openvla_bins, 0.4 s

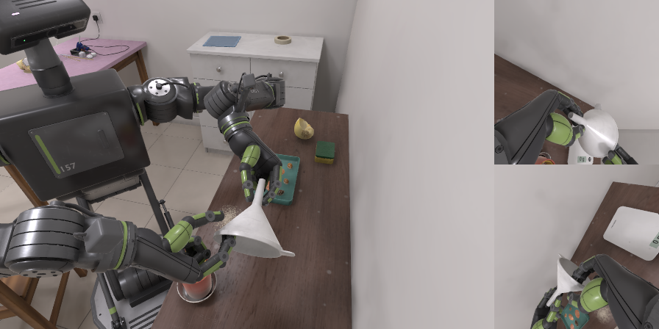R -39 99 441, 63 -38 67, 46 89 8, 17, tips 15 30 124, 23 62 125, 6 62 125, -10 40 66, -21 39 59. L 17 59 507, -17 83 -52, -90 -35 -27, 6, tips 15 -36 124, 23 -61 126, 6 -53 125, -10 -43 56, -22 -41 51. Camera 660, -2 -76 -65

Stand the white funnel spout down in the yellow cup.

128 128 128 128 128 128 13 127 132 128 128 123 128 128 123 128 128 128 128 128 128 128 128 128 128 128 128 128 0 128 128 128 128 128 128 128 128 128 128 128 128 128 128 128
